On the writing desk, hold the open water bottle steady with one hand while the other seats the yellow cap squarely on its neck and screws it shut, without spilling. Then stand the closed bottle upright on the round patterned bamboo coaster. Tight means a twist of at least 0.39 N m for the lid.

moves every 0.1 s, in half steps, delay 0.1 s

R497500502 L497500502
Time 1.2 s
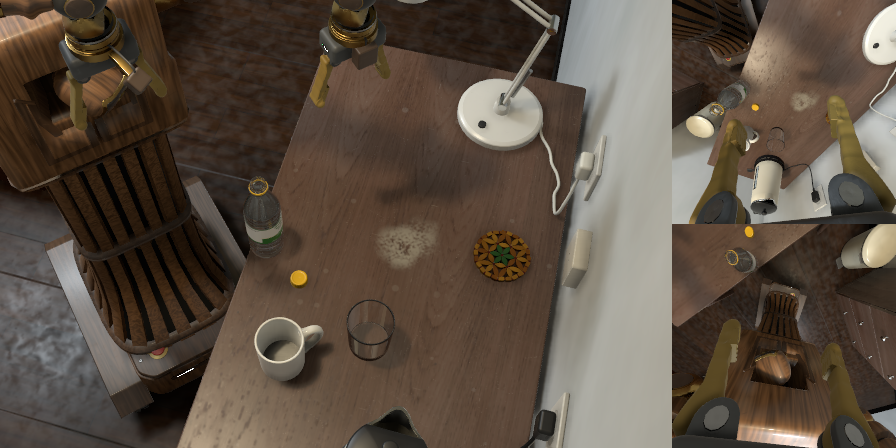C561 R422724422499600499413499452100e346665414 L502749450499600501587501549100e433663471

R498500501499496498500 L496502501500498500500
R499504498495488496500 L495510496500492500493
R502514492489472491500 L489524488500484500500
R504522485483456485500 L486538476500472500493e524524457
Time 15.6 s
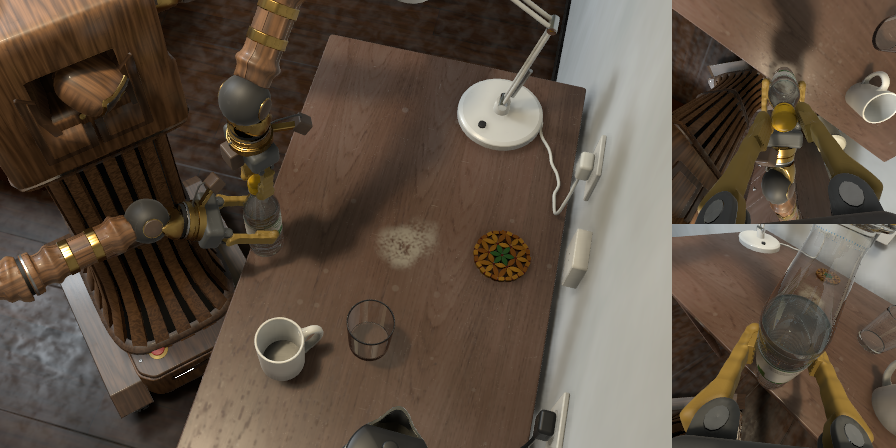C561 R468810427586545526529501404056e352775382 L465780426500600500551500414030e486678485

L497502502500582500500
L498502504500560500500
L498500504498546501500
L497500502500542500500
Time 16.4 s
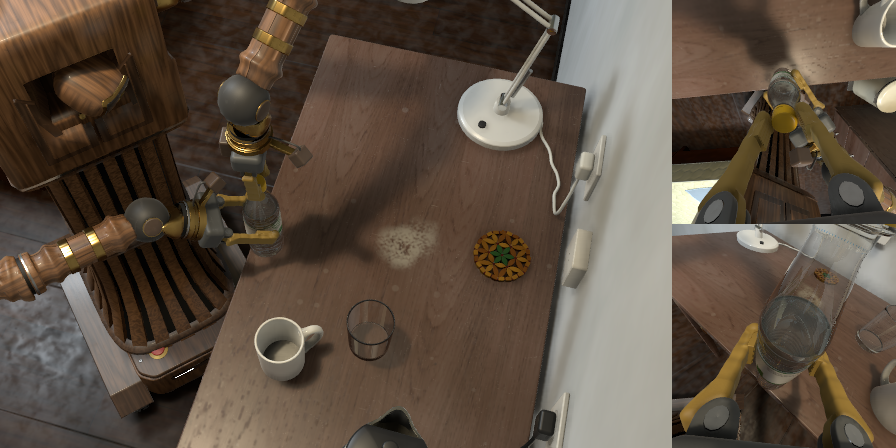C561 R468810427586544525528500404055e352776383 L465780426500600500486500401030e492684486

L498502504501516502500
R498498501500500500500 L498500504500496500500
R497498502
hold
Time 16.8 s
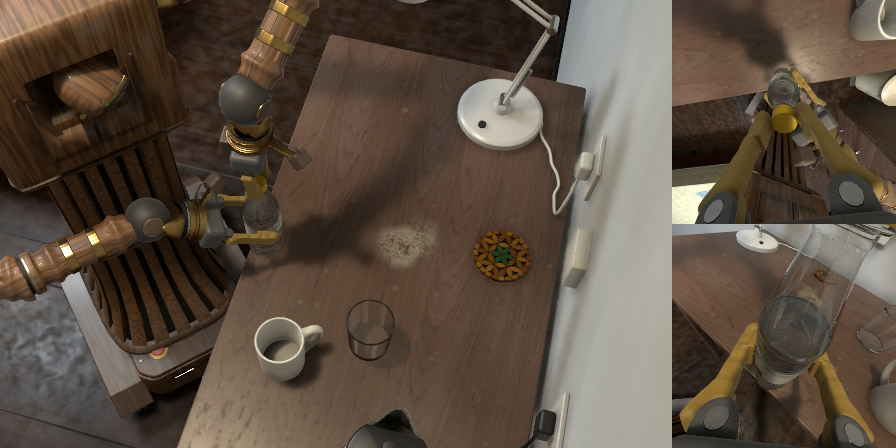C561 R468810427586544525528500404056e352776383 L465781426500600500483500402030e493684486

hold
hold
L499500503500496500512
hold
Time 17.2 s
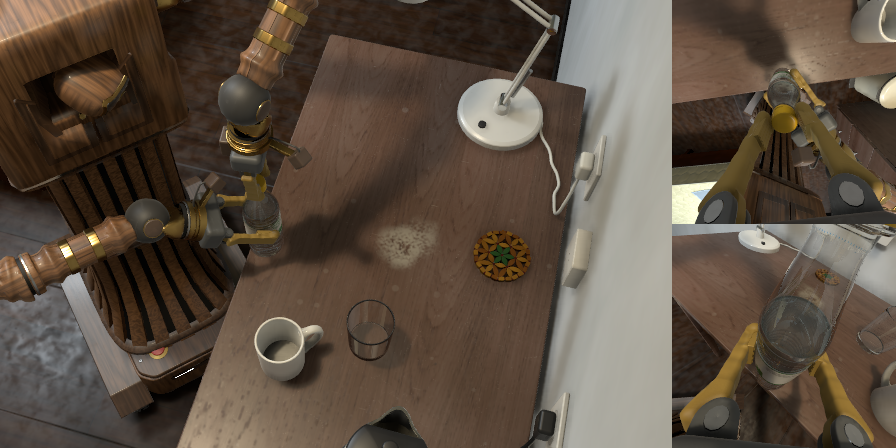C561 R468810427586544526529500404056e352776383 L465781426500600500484500401030e492684486

hold
L498498504
L498498504498500489500
L498502504495500474500
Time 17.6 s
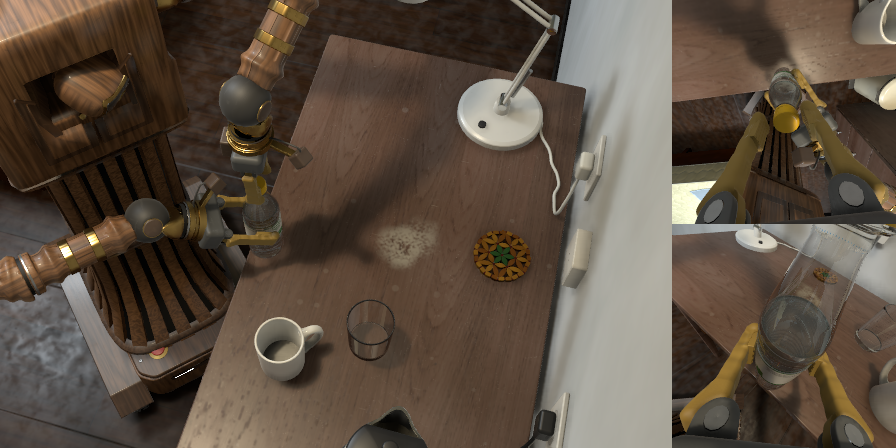C561 R468810426586545525528500404056e352776383 L465781426500600500486500401042e492684486

L498504504493500461500
L497504502493500454500
L498502501495500460500
L498500501496500476500
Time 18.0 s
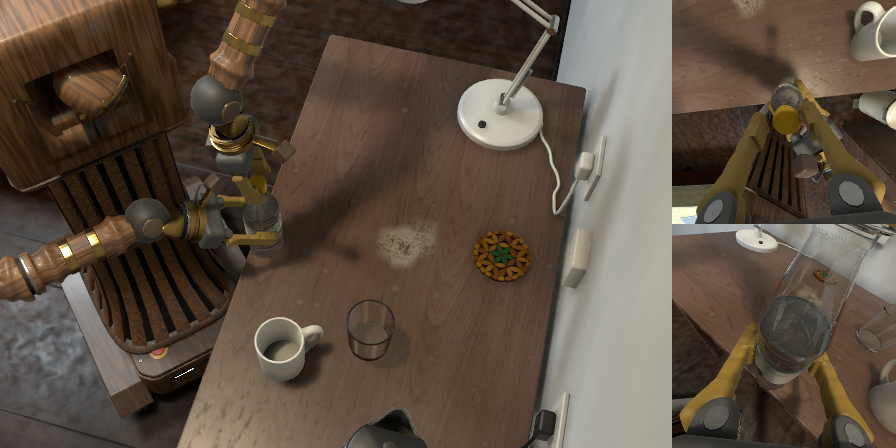C561 R468810427586544525528500404055e352776383 L465782426522597497485500401042e482677480

hold
hold
hold
L498498504500500500460
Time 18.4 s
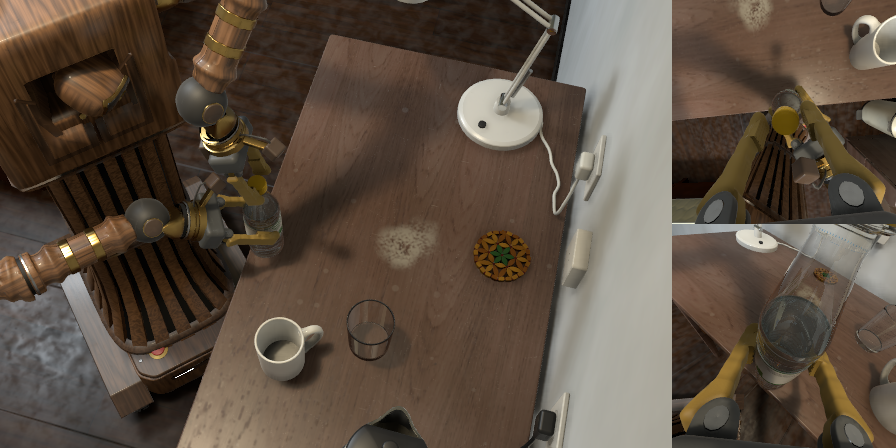C561 R468810427586544525528500404055e352776383 L465782426529596496485500401042e475674476

L498498504500500500460
L498498504500500500463
hold
hold
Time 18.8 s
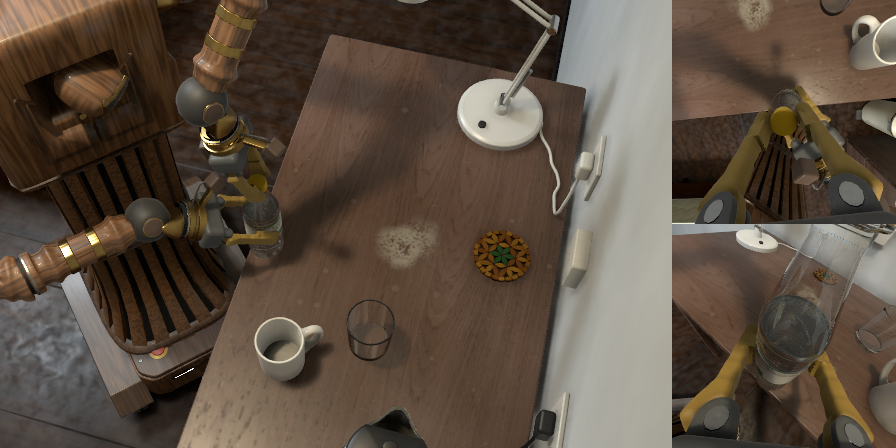C561 R468810427586544525528500404056e352776383 L465782426529596496485500401030e475674476

hold
R498498504500500500532
hold
R496500505
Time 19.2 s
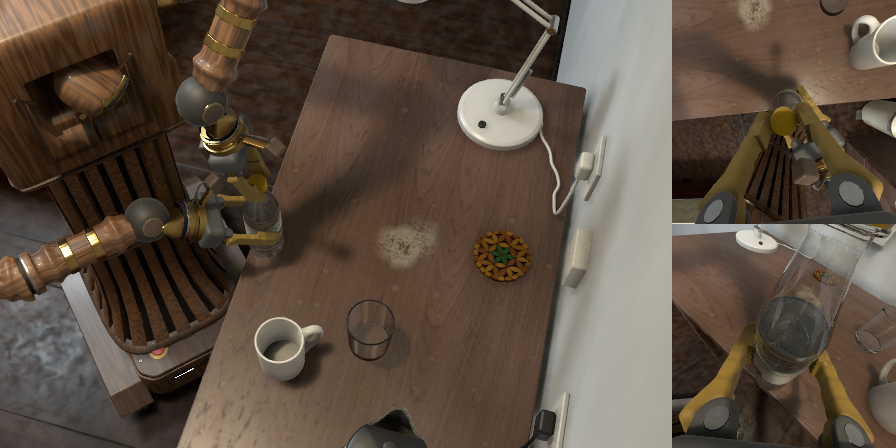C561 R468810426586544525528500404066e352776383 L465782426529596496485500401030e475674476

hold
hold
hold
R488496503500500500512
